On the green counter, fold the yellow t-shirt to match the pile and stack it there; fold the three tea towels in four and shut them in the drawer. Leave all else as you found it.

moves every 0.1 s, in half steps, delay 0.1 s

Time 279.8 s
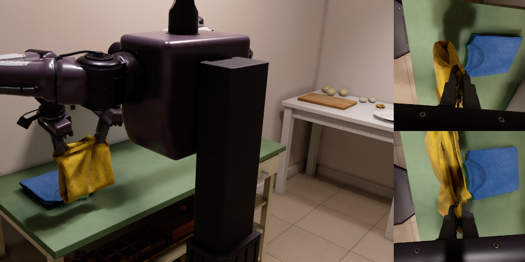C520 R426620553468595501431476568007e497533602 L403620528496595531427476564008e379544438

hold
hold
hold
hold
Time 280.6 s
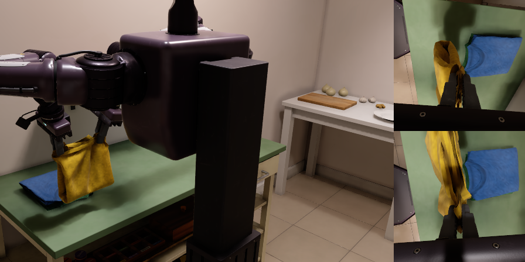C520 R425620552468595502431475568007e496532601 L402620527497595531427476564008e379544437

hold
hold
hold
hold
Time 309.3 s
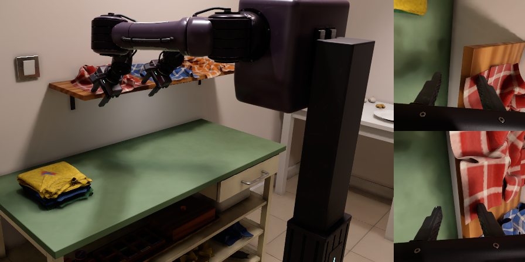C520 R452600656448570548449429548054e560522626 L412600612448571548448429548055e450530504

hold
hold
R504502499499500498494e488498496 L503500498499500498493
R504498499499500498487 L503498498499500498486
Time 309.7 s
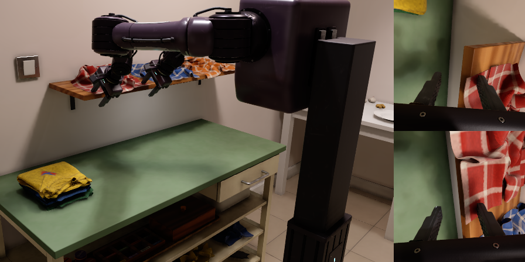C520 R452600656448570549449428548054e560523626 L412600612448570549448429547055e450530504

R504496499 L502496499
R503494498499500498481 L503494498500500500481
R507500496 L507500496497500499500
R507502496499500498492 L504502495497500499493
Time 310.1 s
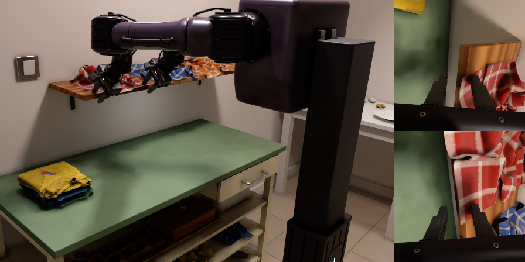C520 R452598656448570549449428548036e560521626 L412598612448570549449428547035e449530504

R503500498 L503498498
R505502497498500497493 L502500496498500497492
R505500497 L502498496
R505502497499500498490 L504502495497500499492
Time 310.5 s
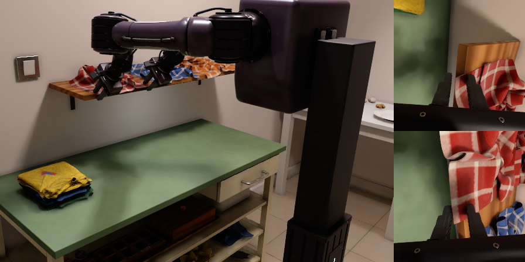C520 R452597656448570549449428548022e560520626 L412597612448570549448429547022e449529504

R506500498 L502500496
R508504497498500497494 L504502495499502498493
R504500499498500497494 L502498499499500498493
R502502499 L499500498
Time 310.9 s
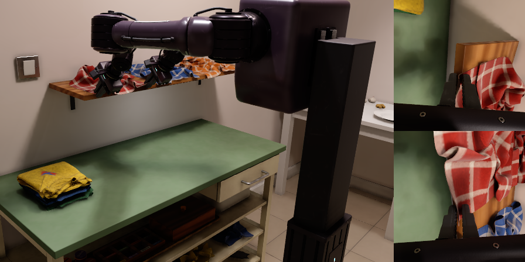C520 R453595656448570549449428548006e560520626 L412595612448570549449428547007e449529503

hold
hold
hold
L502500499499500498495
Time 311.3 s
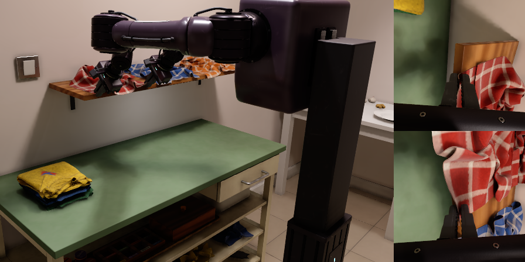C520 R453595656448570549448429548006e560519626 L412595612448570548448429547006e449528504

hold
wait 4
R502502499
R503502498 L504506495
R503500498 L506504494
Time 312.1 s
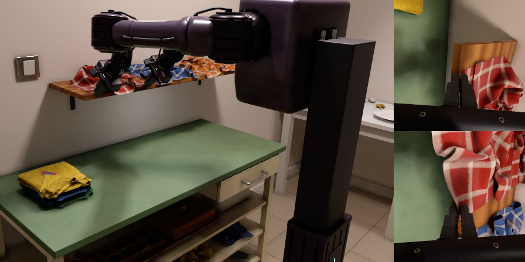C520 R452595656448571549448429548005e560519626 L411594612448570548448429547002e449528504

R505498497 L506502494
R506496494 L507500493
R507494493 L507496493
R511492491497498499495 L508488490
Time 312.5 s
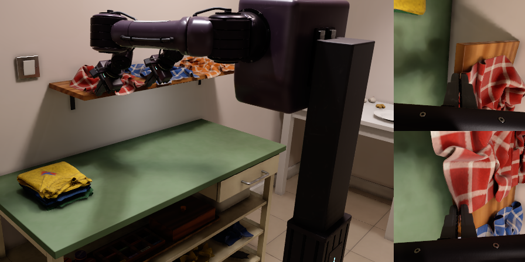C520 R453595656449571548448429548004e560519626 L412595611448571548448430548002e449528503

R515488490 L510486486499502498500
R519484490497500499500 L515484483499502496500e496488493
R522482486496500501500 L517480479
R525480484494500499500 L518478476499500496500
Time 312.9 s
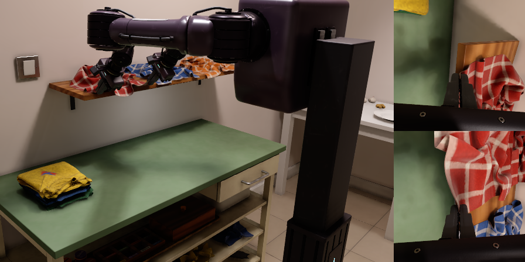C520 R456592654448572546447431549002e563517628 L414592609450572548447431548002e448526500

R528480484496500498500 L520482475
R527480482497498499500 L520482475499502496500
R530482483496498498500 L521484474498502497500
R531484482493500497500 L523484473497500495500
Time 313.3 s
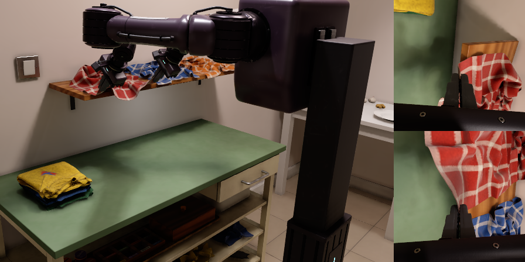C520 R461588650448574544446433551002e569515630 L418588603453574548445432549002e447524495

R532486479493500497500e517488503 L525486472497500492500
R536488479493498497500e518490505 L528486470497502492500
R540486476492498496500e523492506 L530486466497502492500
R543488474492500496500e525490505 L534486464497502492500
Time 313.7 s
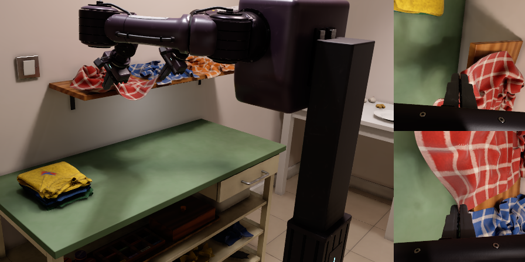C520 R469585646450577539445436554002e574512631 L424585597457577547442436551002e446523490

R543488474492500496500 L535488465496502493500
R541490475492498496500 L533490466496500493500
R540490476492498496500 L530490469496500491500
R535492480492498496500 L529492471496502491500
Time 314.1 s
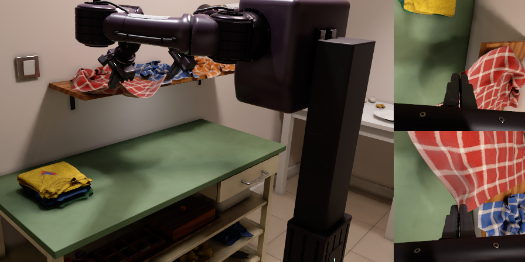C520 R477583640452581535442441557002e581510633 L430583590461580545439441553002e445522485

R528492481492500496500 L524494475496502493500
R521494484492500496500 L518496483497500492500
R515498490493498497500 L511496488497500492500e499494503
R508498495496498498500 L507498493e501490502
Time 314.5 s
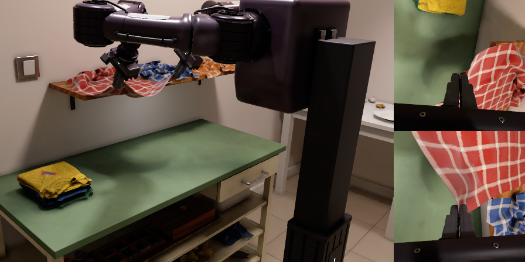C520 R483581637454584530440446559002e586509634 L435581585467583544436446555002e445521482

Le501496504
hold
hold
hold
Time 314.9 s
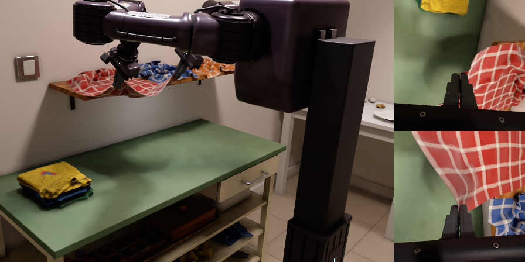C520 R483581637455584529439447560002e586509634 L435581585468584543436447555002e445520482

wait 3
R509500492494500499500 L509498492498502494500
R516498485489498498500 L515498483498502489500
R527496475488498496500 L523496473498502487500
R537496469488498496500 L531496463498502487500
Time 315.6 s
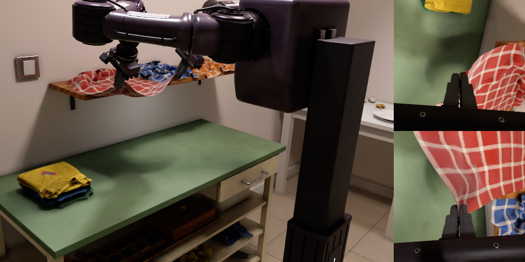C520 R485582635455586525439450561002e588510634 L436581583471586543434450556002e445520480

R544496461486498497500 L537496454497502488500
R549494458486498497500 L542494448497504488500
R552494456488496496500e533496500 L544494447498504487500
R552496456488496496500 L544496447497502485500
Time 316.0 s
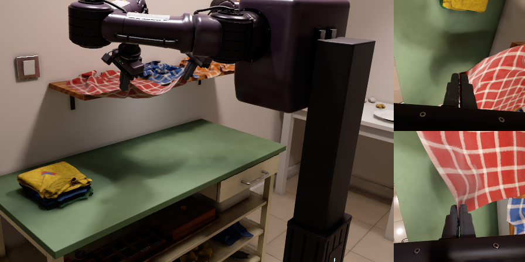C520 R494581628457589516437458565002e595510635 L444581574480589542431457558002e446521472

R549498458488498496500 L542498451496502486500
R547498462488498496500 L542498455497504488500
R545500463486498497500 L542500458498504487500
R545502463487498499500 L542504458498502487500e509500466
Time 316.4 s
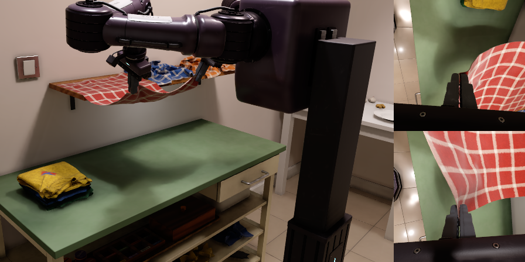C520 R504580619459591507434465567002e604511634 L453580563490591541429465561002e447521463

R548506461487496499500 L546506458500502488500e510498465
R552508459487496499500 L548506456500502488500
R550508460487498499500 L546506458500504488500
R547508462487498499500 L545508459498504487500
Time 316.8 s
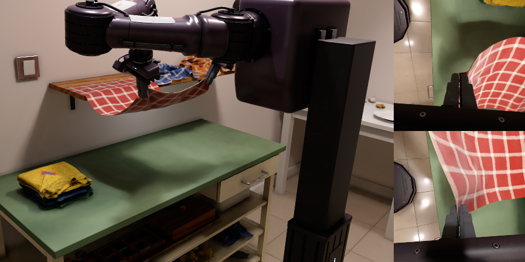C520 R515581610459591497433472568002e614514633 L463581554499591540427472562002e449522454

R542508465489496498500 L540510462500502486500
R535508470489496498500 L534508468501502487500
R526506478487498499500 L525504476500502488500
R519502485487498499500 L516502485500502488500
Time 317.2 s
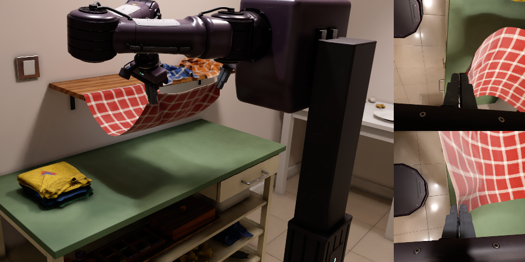C520 R524583603460591489431479569002e622517631 L471583546509591541426479563002e453524445

R510500493 L510502493
R503500498
R502500499499500498500
hold
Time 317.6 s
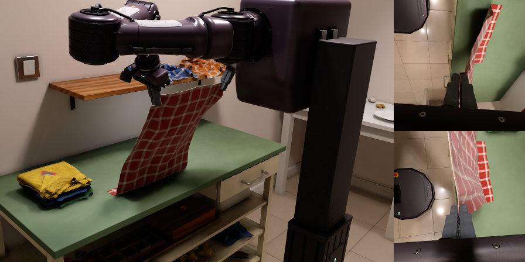C520 R526584601461590483430483569002e625518630 L474584544514590540425483564002e454524443

hold
hold
hold
hold
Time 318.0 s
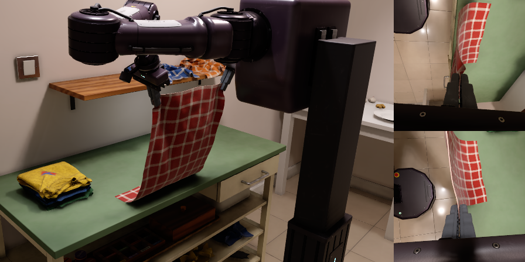C520 R526584601461591483430483570002e625518630 L473584544514590540425483564002e454524443

hold
hold
R501498497
hold
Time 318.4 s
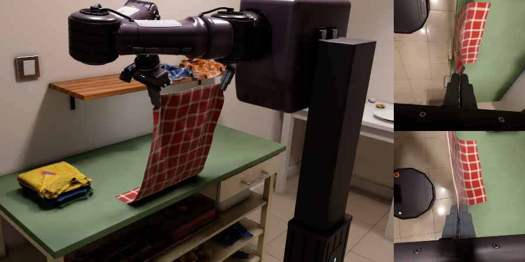C520 R526584601461591483430483570002e625518630 L473584544514590540425483564002e454524443

hold
hold
hold
hold
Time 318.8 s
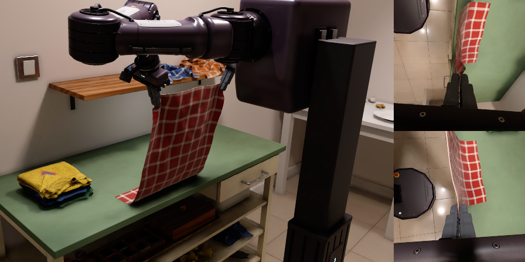C520 R526584601461591483430483570002e625518631 L473584544514590540425483564002e454524443

hold
hold
hold
hold
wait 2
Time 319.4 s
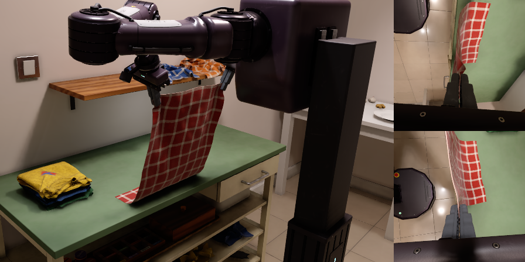C520 R526584601461591483430483570002e625518631 L473584544514590540425483564002e454524443

hold
hold
B492497500
B479492500
B465486501
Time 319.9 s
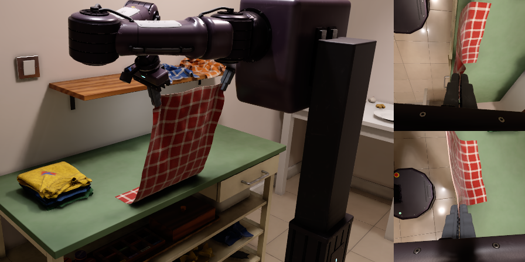C520 R527584601462591483430484570002e626518630 L474585544514591540425483564002e455524443

B455482501
B452481501
B457483500
B467487500
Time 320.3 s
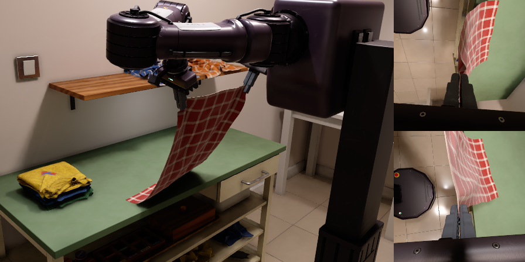C520 R549583591461590483430483569002e644518623 L496583535513590541425482564002e474524435

B482493501
hold
hold
hold
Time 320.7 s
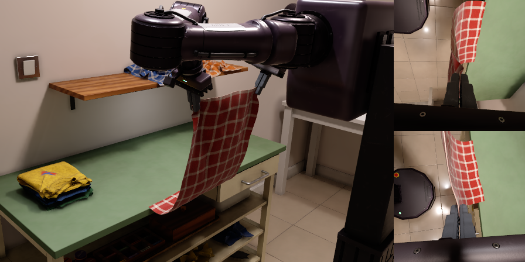C520 R554584590461591483430483569002e652518620 L502584533513591540425483564002e483524432

hold
L516492492
hold
hold
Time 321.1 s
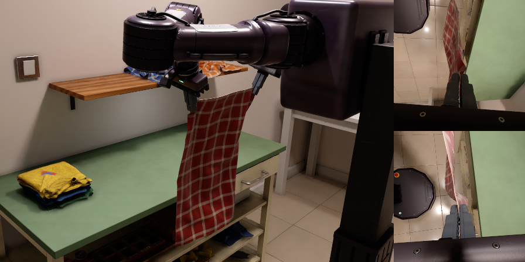C520 R554584590461591483430483569002e652518620 L501584533513590540425483564002e482524432

hold
hold
hold
hold
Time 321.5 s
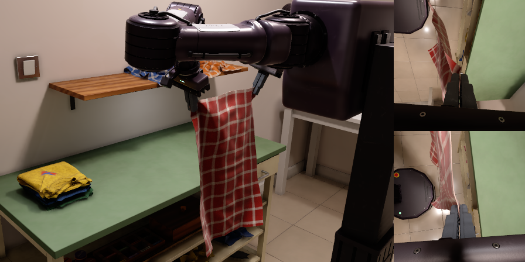C520 R553584590462591483430484569002e652518620 L501584533514591540425483564002e482524432

hold
hold
hold
hold
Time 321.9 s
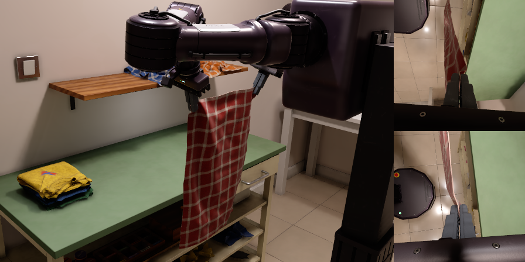C520 R554584590461591483430483569002e652518620 L502584533513590540425483564002e482524432

hold
hold
hold
hold
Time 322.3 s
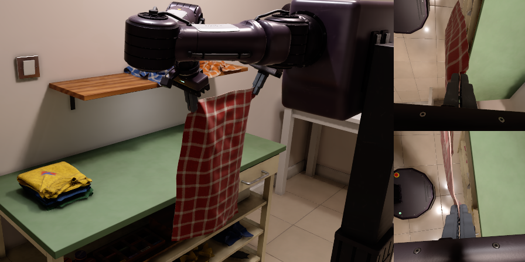C520 R553584590462591483430484569002e652518620 L501584533514591540425483564002e482524432

hold
hold
hold
hold
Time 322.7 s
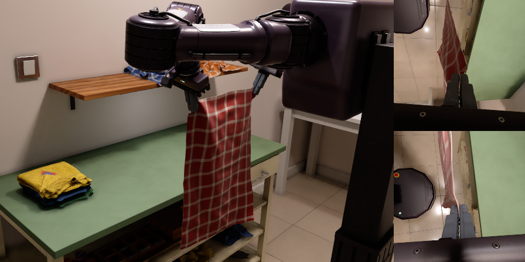C520 R554584590461591483430483569002e652518620 L501584533513590540425483564002e482524432

hold
hold
hold
hold
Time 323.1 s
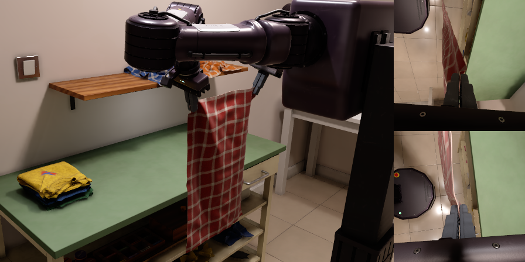C520 R554584590461591483430483569002e652518620 L501584533514590540425483564002e482524432

hold
hold
hold
hold
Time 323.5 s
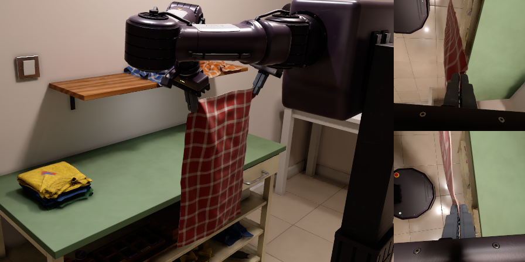C520 R554584590461591483430483569002e652518620 L501584533513590540425483564002e482524432

hold
hold
hold
hold
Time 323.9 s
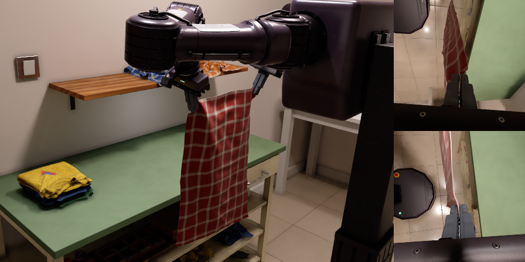C520 R554584590461591483430483569002e652518620 L501584533513590540425483564002e482524432

hold
hold
hold
hold
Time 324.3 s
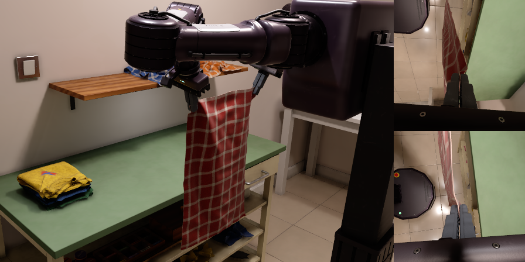C520 R554584590461591483430483569002e652518620 L501584533513590540425483564002e482524432

hold
hold
hold
hold
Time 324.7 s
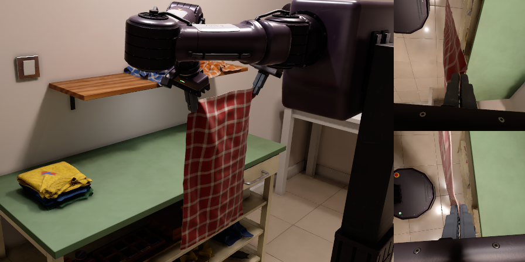C520 R554584590461591483430483569002e652518620 L501584533513590540425483564002e482524432

hold
hold
hold
hold
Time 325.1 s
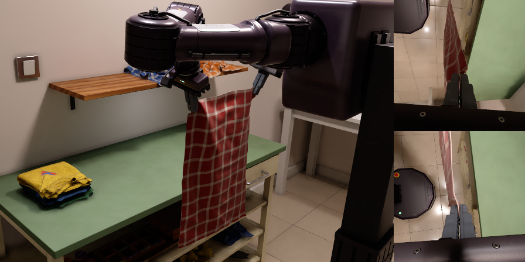C520 R554584590461591483430483569002e652518620 L501584533513590540425483564002e482524432

hold
hold
hold
hold
